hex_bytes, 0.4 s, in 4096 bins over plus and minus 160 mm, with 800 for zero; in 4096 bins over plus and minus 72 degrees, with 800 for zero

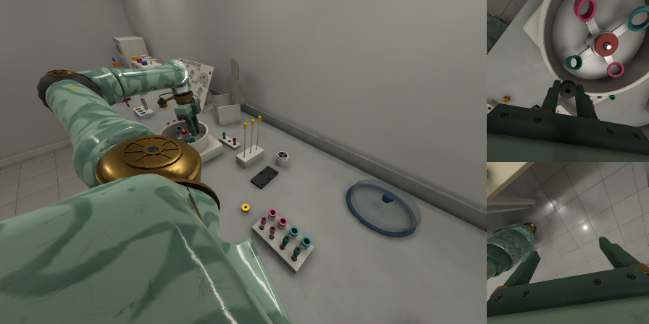R 389 332 -648, 0 100 0, 42 0 -91, 110. L -199 366 582, 11 99 -5, 14 4 99, 28. Base. Head 65 43. Camera 528, 0 68 73, 100 0 0

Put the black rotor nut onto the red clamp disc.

800800800800800800000B189C874C7BD894680CB9800800800800800
